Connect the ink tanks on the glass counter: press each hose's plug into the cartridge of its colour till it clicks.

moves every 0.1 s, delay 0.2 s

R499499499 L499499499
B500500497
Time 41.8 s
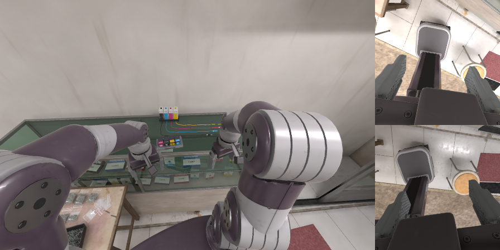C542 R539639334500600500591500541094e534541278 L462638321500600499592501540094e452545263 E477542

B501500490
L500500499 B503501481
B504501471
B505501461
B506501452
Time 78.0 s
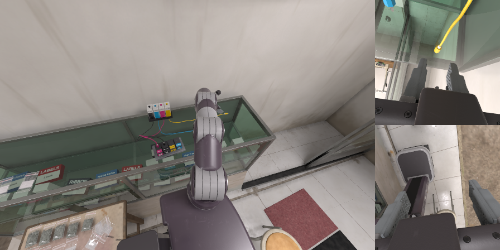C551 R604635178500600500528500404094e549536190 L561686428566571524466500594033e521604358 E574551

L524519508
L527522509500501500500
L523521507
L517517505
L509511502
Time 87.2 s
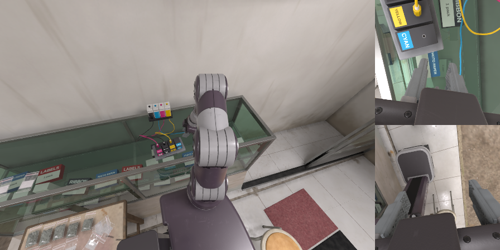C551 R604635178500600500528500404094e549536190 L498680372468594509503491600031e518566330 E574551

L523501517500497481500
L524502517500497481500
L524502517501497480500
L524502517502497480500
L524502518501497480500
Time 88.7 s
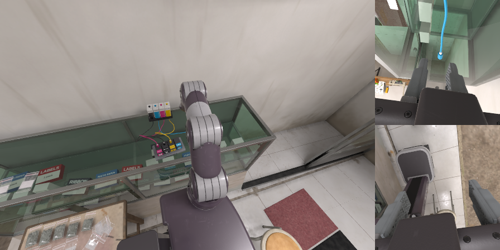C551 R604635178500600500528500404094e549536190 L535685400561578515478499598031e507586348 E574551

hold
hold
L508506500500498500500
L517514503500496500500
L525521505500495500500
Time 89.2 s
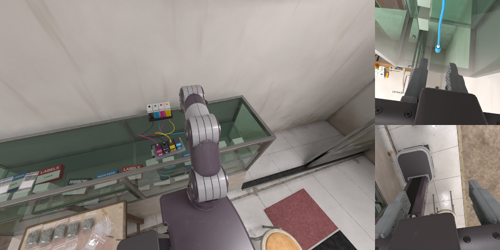C551 R604635178500600500528500404094e550536190 L539686402569571517476500597031e506591350 E574551

L528523506500494500500
L525522505501495500500
L518518503501497500500
L509512501501498500500
L502507500
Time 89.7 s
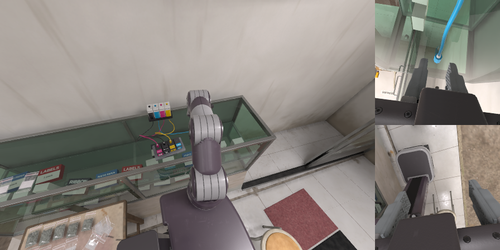C551 R603635178500600499528500404094e549536190 L550696405567571522468500595031e513598353 E574551

L500503499
hold
hold
L500504499500500501469
hold
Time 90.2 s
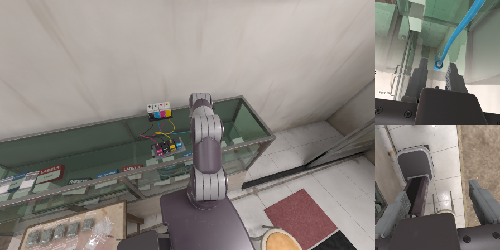C551 R604635179500600500528500404094e550536191 L553699407567570524467500594031e515602354 E574551

hold
L500503502500500501500
L500502502
L498492501500501504500
L495481499500502508500
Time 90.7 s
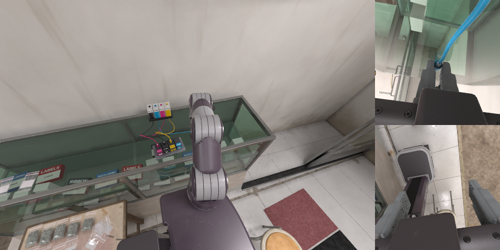C551 R604635179500600500528500404094e549536191 L552699406567570523467500594011e515602354 E574551

L490470495499503512500
L484466490498503515500
L478471485498504518500
L474479482498505519500
L471486481497505519500
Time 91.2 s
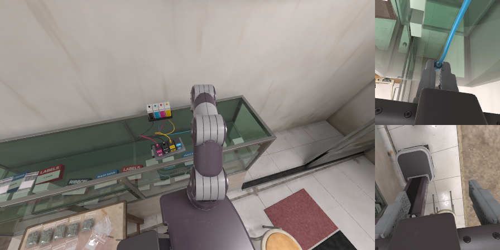C551 R604635178500600499528499404094e549536189 L548690404556580521470496595011e516588349 E574551

L470488481497504520500
L471489480498504520500
L471489479498504520500
L471489479497504520500
L471489479497504520500
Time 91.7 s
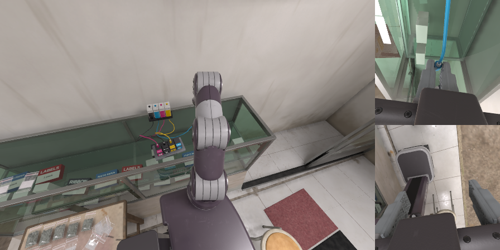C551 R604635178500600499528499404094e549536190 L534682395528595514480491598011e518572343 E574551

L471490479497505520500
L471490479498505520500
L471490480498504520500
L472491479498504520500
L472493479498504520500
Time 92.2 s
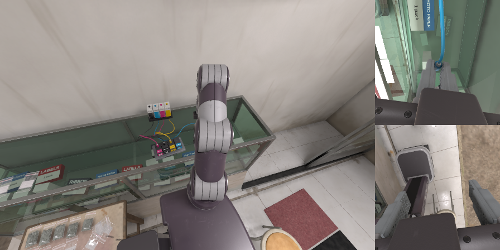C551 R604635178500600499528500404094e549536190 L519677385495599510492490599011e520563337 E574551

L472495480498504520500
L474496481498504519500
L475498482498503518500
L475501482498503518500
L476503482498504518500
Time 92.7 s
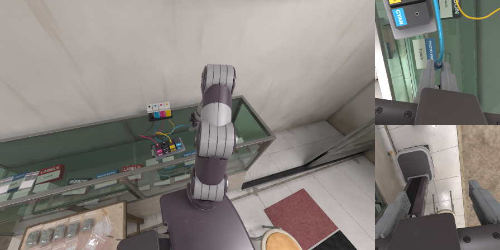C551 R604635178500600499528500404094e549536190 L505674375463593508503493600011e523562333 E574551

L477504483499504517500
L477505483499503516500
L481505486499503514500
L486504489499503511500
L492502494
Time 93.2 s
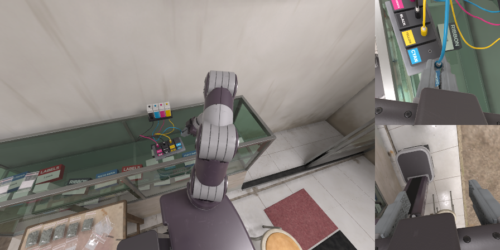C551 R604635178500600500528500404094e549536190 L493676366438578508510498599011e525567333 E574551

L497500497500500502500
hold
hold
hold
hold
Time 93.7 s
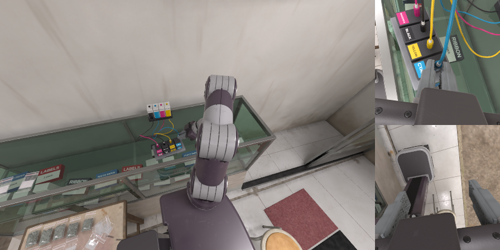C551 R604635178500600500528500404094e549536190 L489677363431571509513500599011e526571334 E574551

L493505501501500500500
L488510503502501500500
L490511502502501500500
L495509500
L499508500501500500500
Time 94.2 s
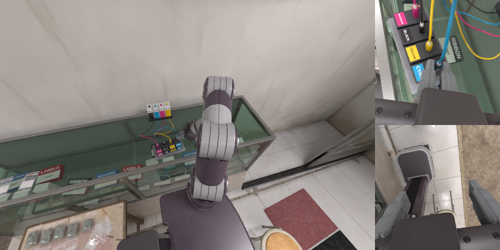C551 R603635178500600500528500404094e549536190 L487679364431571510513499599011e525573336 E574551

L500507499
hold
hold
hold
L500504500
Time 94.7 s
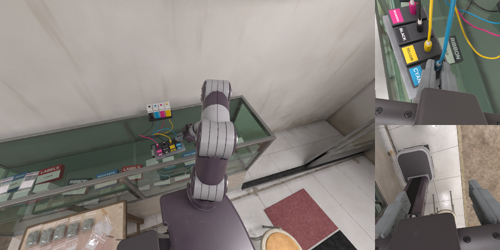C551 R603635178500600500528500404094e549536190 L486683364430571512513497599011e524576337 E574551

L501508500
L500510500500500498500
L500511500
L499514500499500496500
L499516500499501495500
